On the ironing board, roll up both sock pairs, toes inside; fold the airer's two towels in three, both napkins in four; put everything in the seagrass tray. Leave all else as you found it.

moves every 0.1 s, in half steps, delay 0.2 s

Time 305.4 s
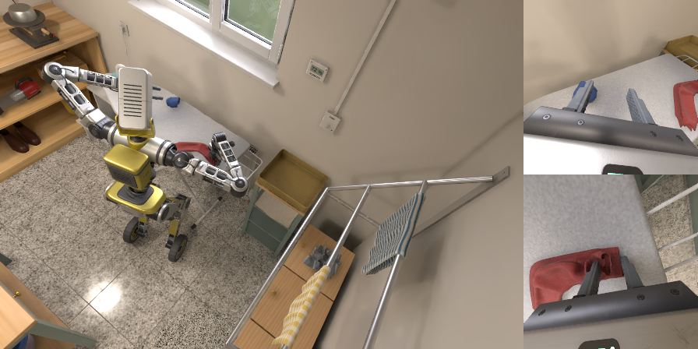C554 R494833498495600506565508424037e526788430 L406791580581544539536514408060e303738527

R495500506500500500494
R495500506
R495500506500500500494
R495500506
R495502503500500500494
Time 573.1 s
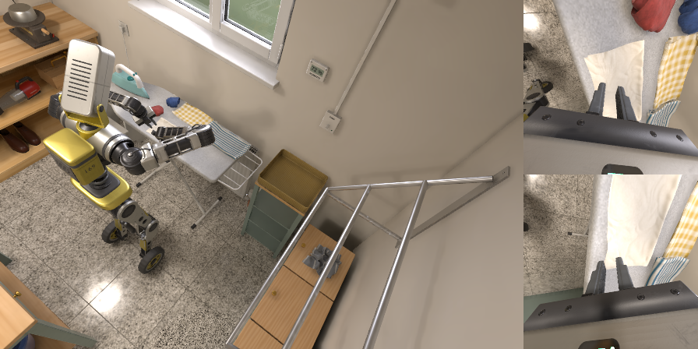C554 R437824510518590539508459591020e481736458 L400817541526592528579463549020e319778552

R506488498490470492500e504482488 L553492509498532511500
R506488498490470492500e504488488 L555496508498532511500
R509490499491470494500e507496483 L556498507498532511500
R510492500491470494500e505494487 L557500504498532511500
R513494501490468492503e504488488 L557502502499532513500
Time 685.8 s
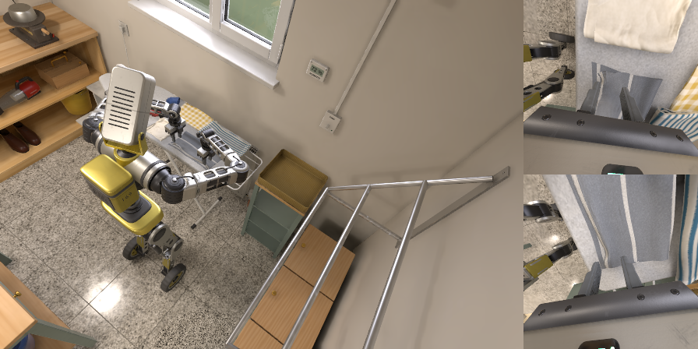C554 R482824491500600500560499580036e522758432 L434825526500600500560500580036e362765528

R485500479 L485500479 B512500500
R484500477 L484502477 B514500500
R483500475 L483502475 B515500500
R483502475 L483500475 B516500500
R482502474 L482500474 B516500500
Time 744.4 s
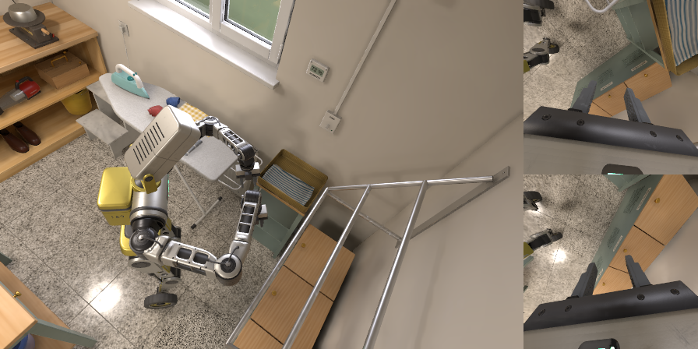C554 R543791377519598492598482512051e517736316 L537791431519597485598483512051e485759496

B446504420
B448504423
B451503427
B455503432
B459502439
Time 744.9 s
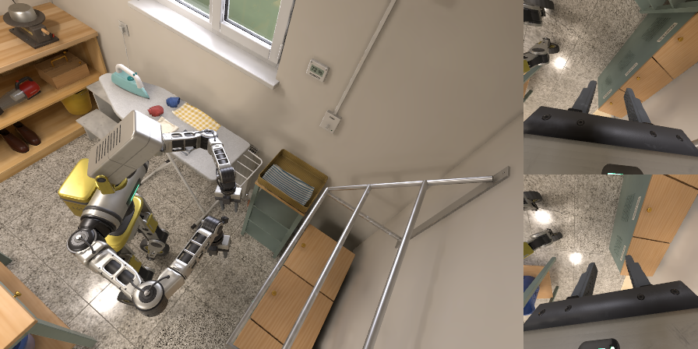C554 R505791344516598487597482483051e462736292 L515791397514597480597483483051e484759474

B464502446
R501500502 B469502454
B475501462
L502502503 B481500471
R503500500 B487500481
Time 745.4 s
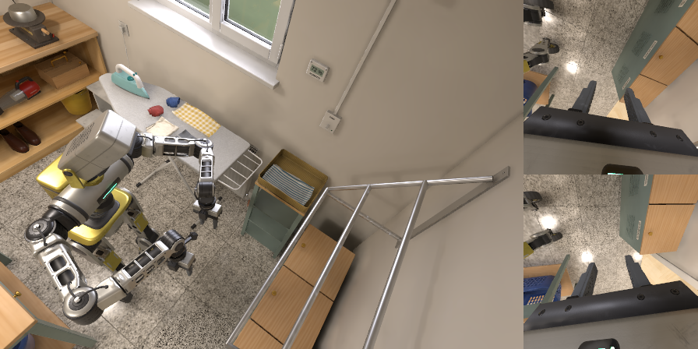C554 R474791328513598484591482464051e419736286 L495791377509597478592483463051e480759459

B494500491
R502500503 B499500499
B501500506
B500500512
B499500517
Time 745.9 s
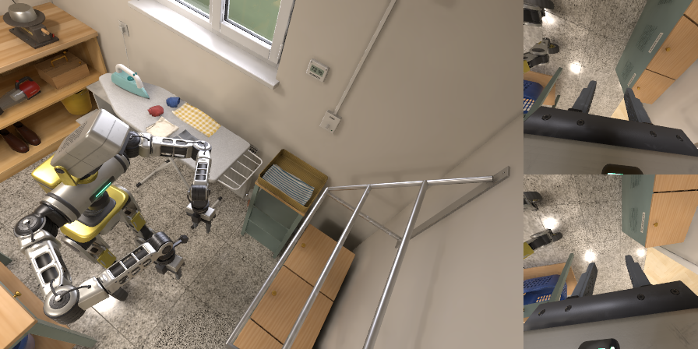C554 R467791325512598483590482459051e407736286 L490791374508597477590483459051e478759455

B499500522
L501500502 B500500527
R503502500 L501500502 B500500532
B500500537
B500500542
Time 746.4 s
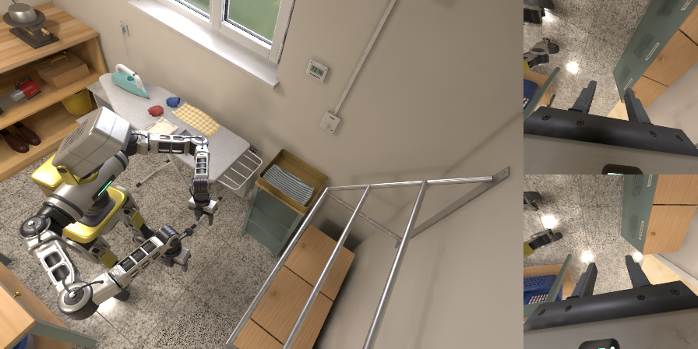C554 R473791333513598484593482467051e415736289 L491791384510597478593483467051e474759462

B500500547
L501500502 B500500551
B500500556
B500500560
R500498503 L498500501 B500500564
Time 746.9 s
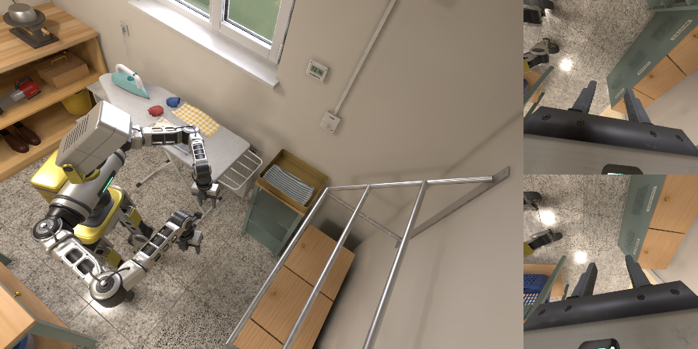C554 R483791351516598487597482483051e432736297 L492791404513597480597483483051e463759478

B500500567
B500500571
B500500574
B500500577
B500500579
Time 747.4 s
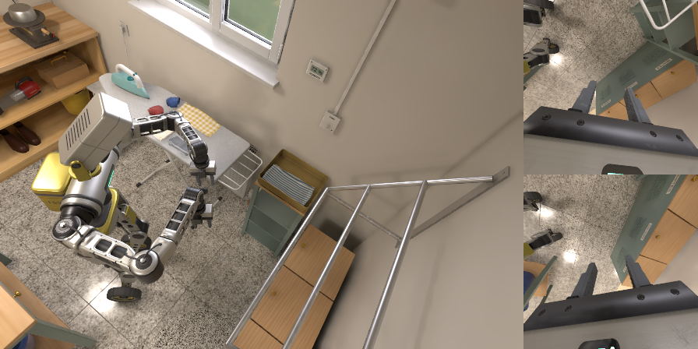C554 R490791380518598491598482507051e454736315 L486791434518597484598483507051e441759498

B500500581
B500500583
B500500585
B500500587
B500500588
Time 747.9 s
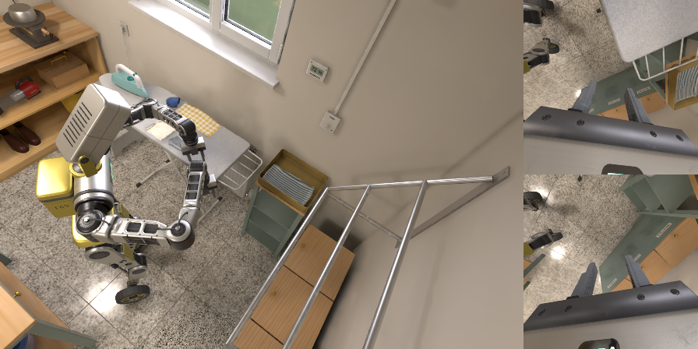C554 R490791416520598497592482536051e475736343 L471791466522597490592483536051e409759514

B500500588
R500500500 B500500588
B500500588
B500500588
B500500587
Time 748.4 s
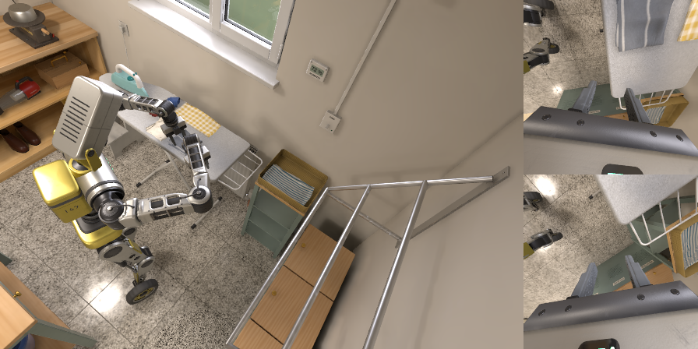C554 R478791454520598503575482563051e487736379 L444791495524597498575483563051e370759520

B500500586
B500500585
B500500583
B500500581
B500500579
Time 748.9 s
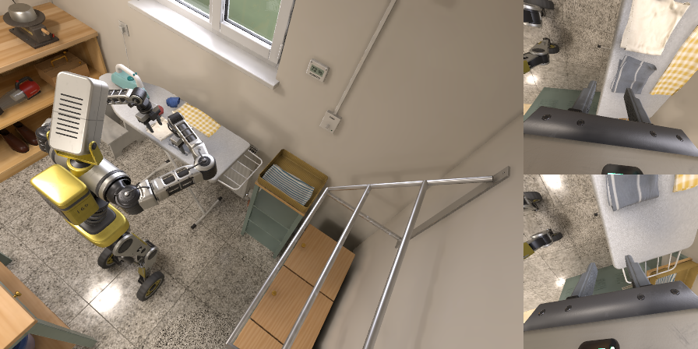C554 R455791485518598510552482584051e487736417 L409791513523597505552483584051e331759513

B500500577
B500500574
B500500570
B500500566
B500500563
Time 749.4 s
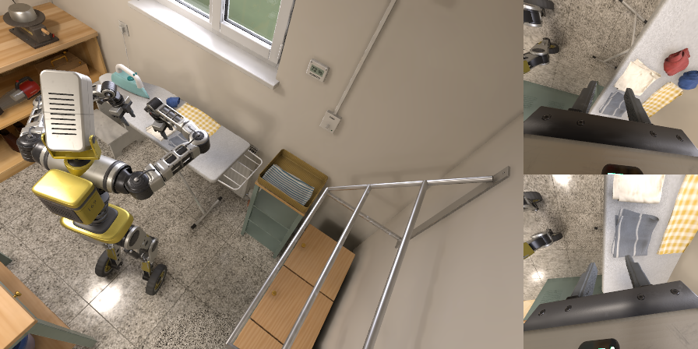C554 R427791505515598514526482595051e477736449 L375791519521597512526483595051e300759496

B500500559
B500500555
B500500551
R502500499 B500500547
B500500541
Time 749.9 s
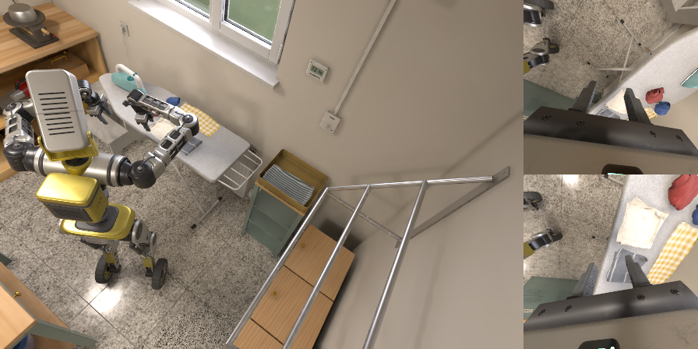C554 R402791515511598517504482598051e463736472 L349791517518597516504483598051e279759478

L501500502 B500500536
B500500531
B500500527
B500500522
R503500500 L502500499 B500500516
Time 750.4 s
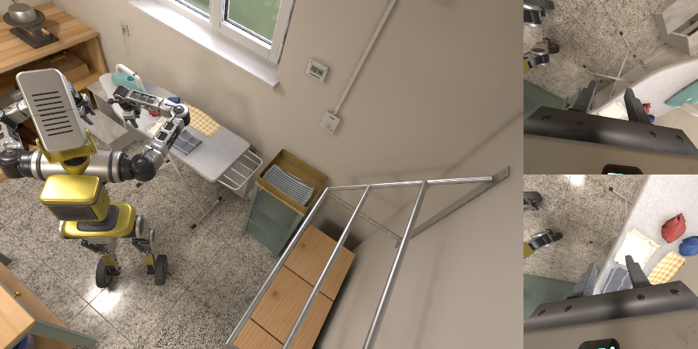C554 R386791518509598519490482598051e451736485 L332791513516597518490483598051e269759463

L503500500 B500500510
hold
B503500497
B511500486
B522500473
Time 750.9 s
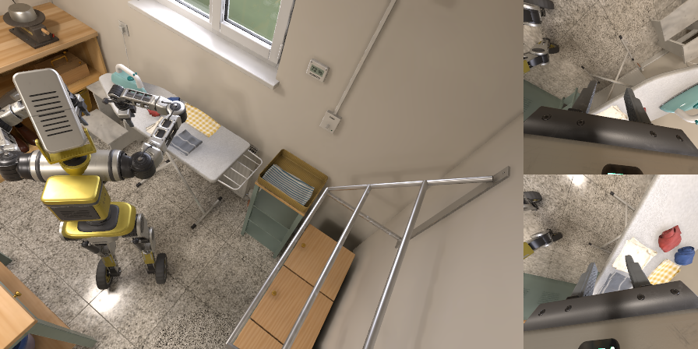C554 R381791518508598519486482597051e446736489 L328791511515597519486483598051e266759458

L502502503 B532499460
R502504503 B541498449
B549497439
L502500503 B555497431
R502502503 L502502503500502500500 B559496426
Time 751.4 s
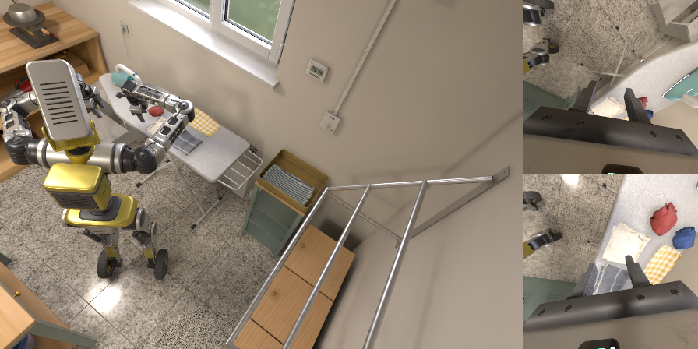C554 R396791531510598518499482598051e455736492 L342791530517597517499483599051e272759482

R503500500 B561496423
B562495422
B560495424
B557496428
B552497434
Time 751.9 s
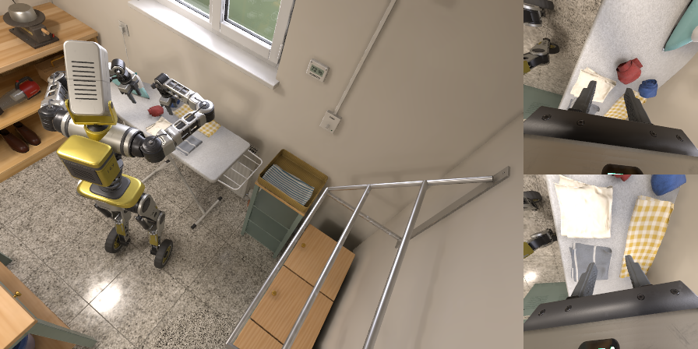C554 R432791551515598514527482595051e478736497 L380791566521597511527483595051e298759537

L499498498 B545498442
B537498453
B528499464
R497498500 B518499477
L497498500 B508500490
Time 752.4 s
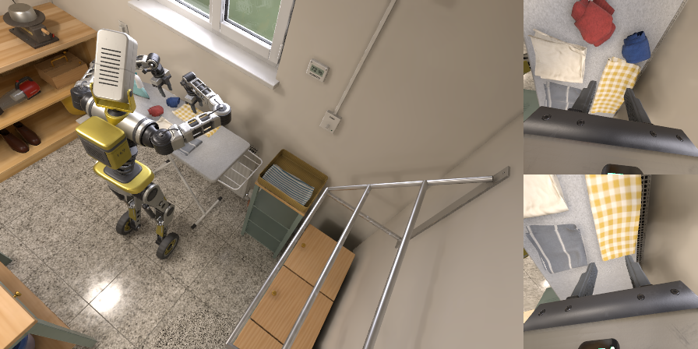C554 R463791559517598511546482587051e497736496 L416791584523597506547483587051e332759576

R496498501 L494498499
L494498499500498500500
hold
hold
hold
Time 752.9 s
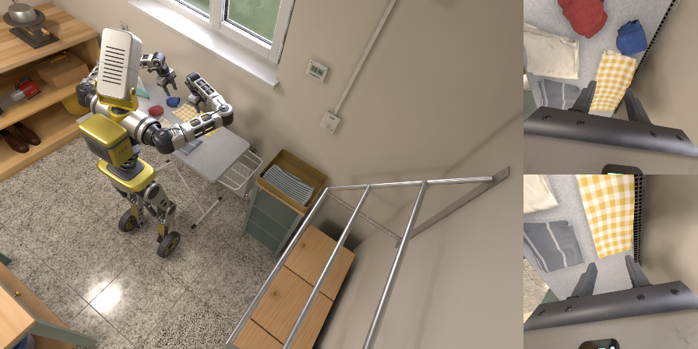C554 R466791559518598510549482585051e500736496 L420791586523597506549483586051e338759582

L500500500
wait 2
R509512506497502502500 L509510509497502502500
R518522515493502505500 L519522516493502505500
R525534522492502506500 L529534524493502507500
R530540525493502505500 L532542529495502506500
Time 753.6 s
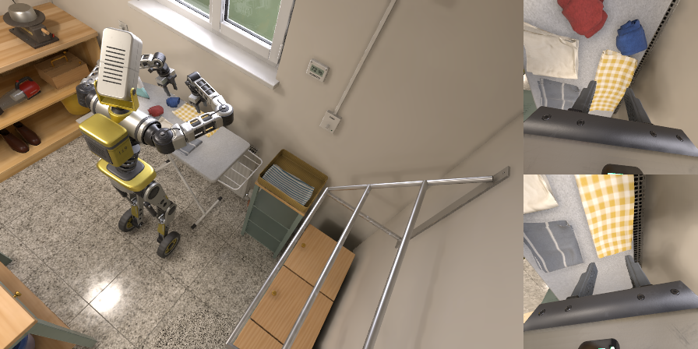C554 R467791560517598510549483585051e500737496 L420791587523597505549484585051e339759582

R534548528492504503500 L536548531493504505500
R536554531492504503497 L538552534493504505497
R536560531492502506500 L540558536495502506500
R538562530492502506500 L540560536495502506500
R534562528493502505500 L536562534493502505500
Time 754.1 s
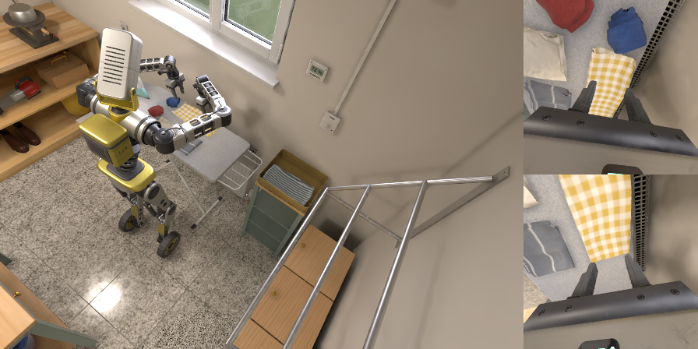C554 R475803567513599501552492585048e498743501 L429803594517598498552493585048e350762582

R530560525493502505500 L533562530493502505500
R527558520493502505500 L528560527495502506500
R521554517493504505500 L525554522496504505500
R516546513492504503500 L519548516495502503500
R511536509492502503500 L514538512493502505500
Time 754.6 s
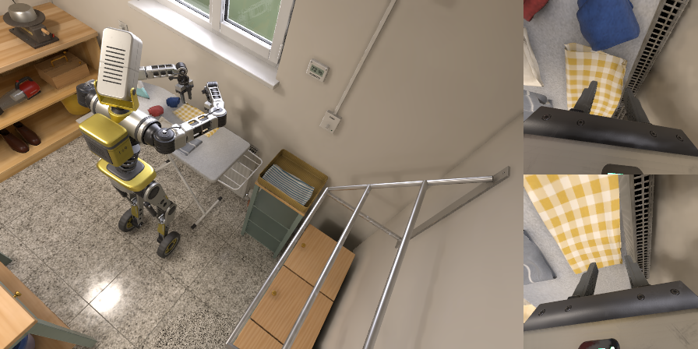C554 R484819574508599494554501584048e491752507 L438819603511599491554501584048e367765577

R505520504 L506522508
hold
hold
hold
L500500500
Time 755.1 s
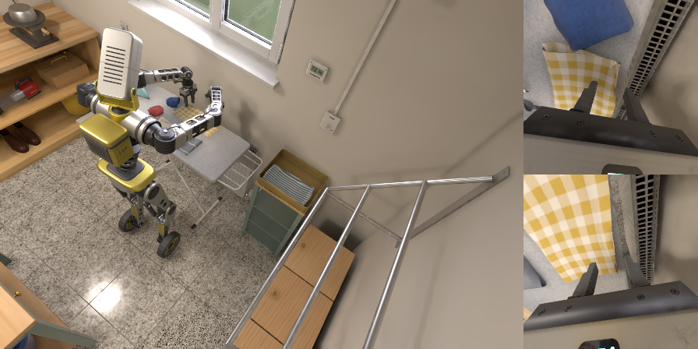C554 R486827576505599489556506583048e486757511 L441827606508599487556506583048e377766573

hold
R500504500 L500504500
R499510498 L499510498
R498516497 L499516498
R498518497 L500516500
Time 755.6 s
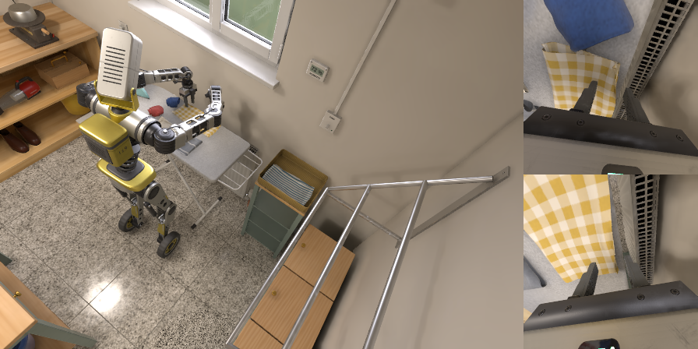C554 R486827576506599489556506583048e486757511 L441827606508599487556506583048e377766573

R498518497 L500516500
R496518498 L500516500
R497516500 L500516500
R500514500 L500514500
R502508499 L500510500
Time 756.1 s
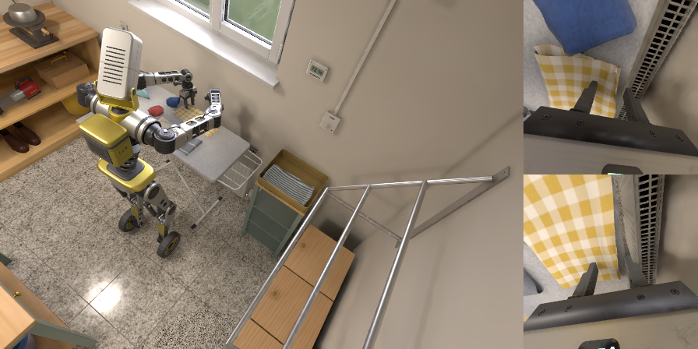C554 R485832575506599489556506583048e486760511 L441832605508599487556506583048e378768572

hold
R499504498500500500494 L499502498500500500494
R497504495 L498502497
R495504493498500501491 L497502495500500500494
R494502492 L495500493
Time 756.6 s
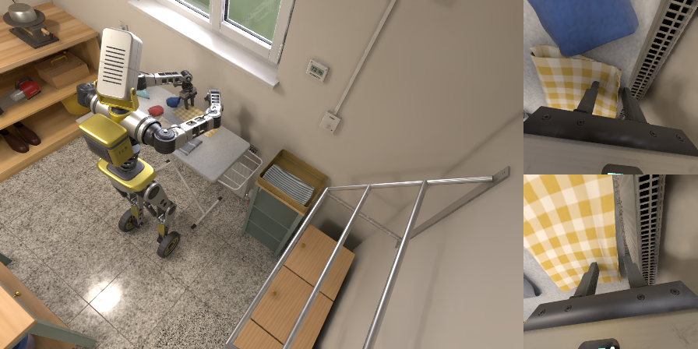C554 R485833575506599490556506583043e485760511 L441833605509599487556506583042e378768571

R494502492498500501494 L495500493500500500494
R496502491 L495500493
R497502492500500500494 L497500495500500500494
R497502492 L497500495
R497502495500500500494 L497502495500500500495
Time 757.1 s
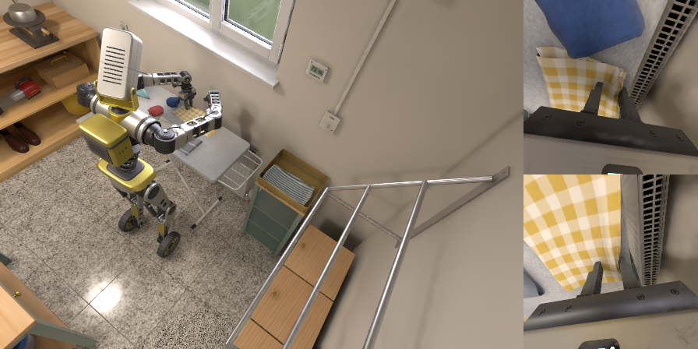C554 R484833573505599489556506583024e487760510 L440833603508599487556506583023e375769573

R497502495 L495500493
R497502495500500500495 L497500495500500500495
R495502493 L497500495
R498502494500500500494 L497502495500500500495
R495502493500500500494 L495500493
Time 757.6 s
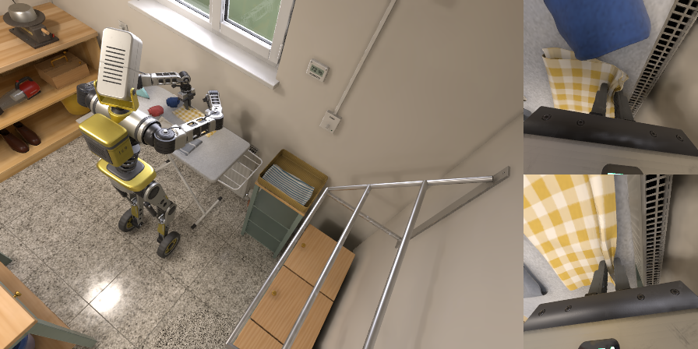C554 R483833572505599489556506583013e489760508 L439833602508599488556506583014e372770574

R497502495 L495502493498500501497
hold
R500500497 L499500498500500500497
R500494497 L499496498
R499488498 L499490498
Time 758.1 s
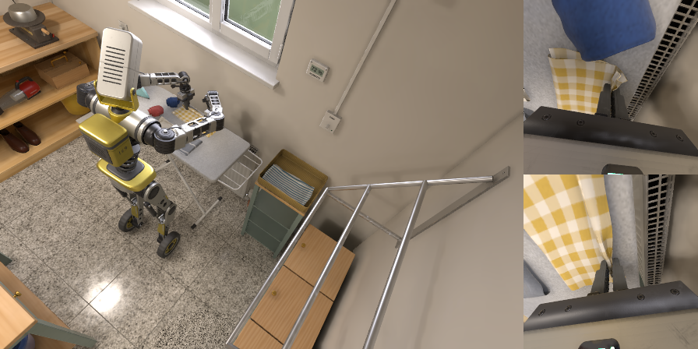C554 R482833571505599490556506583008e490760507 L438833601508599487556506583003e370771574

R499480498 L499480498
R499482498 L499480498
hold
hold
hold
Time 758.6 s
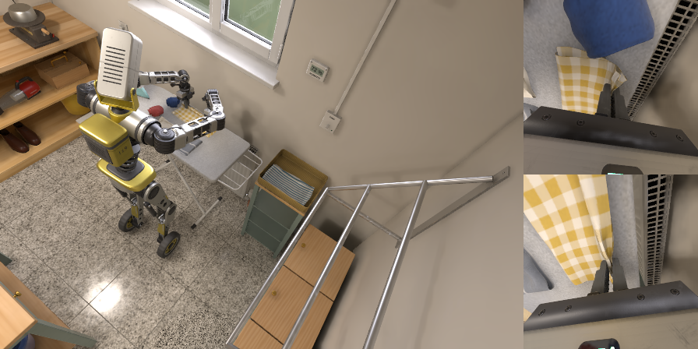C554 R482830570505599489556506583008e491758507 L438829600508599487556506583003e369770575

R499488498 L499488498
R497476495502500499500 L497476495502500499500
R495466493 L495468493
R494464492503500498500 L493466490503500498500
R492462489503500498500 L491462487503500498500
R489462484503500498500 L489460484503500498500
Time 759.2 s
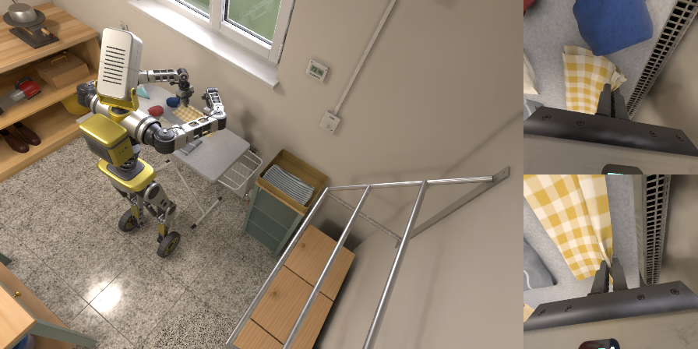C554 R482825569506599490556505583008e493756505 L437825599509599488556505583003e367768576

R485460479503500498500 L485460479503500498500
R484460474505500497500 L483460475503500498500
R479462470505500497500 L479462470505500497500
R478464469503500498500 L477464467505500497500
R477466467505500497500 L476466466505500497500
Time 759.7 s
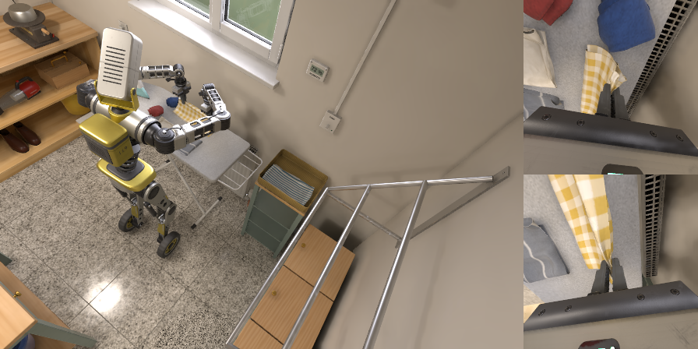C554 R479815564509599494556500583007e498750500 L434815595511599492556500583003e359766579

R477466467507500495500 L479466466505500497500
R478466469508500494500 L481466469508500494500
R483464475508500494500 L483464475510500493500
R487462482510500493500 L487462482510500493500
R492460489511500492500e505470487 L493460490510500493500
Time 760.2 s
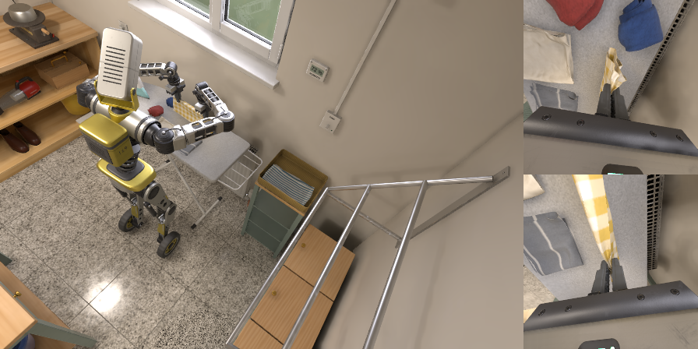C554 R473805556513599500556493583007e502745494 L428805586515599498556493583003e349764581

R497460495510500493500 L497460495510500493500
R499462498507500495500 L499462498508502494500
R500468500505500497500 L501468502507502495500
R501474502505500497500 L501474502505500497500
R501484502 L501484502
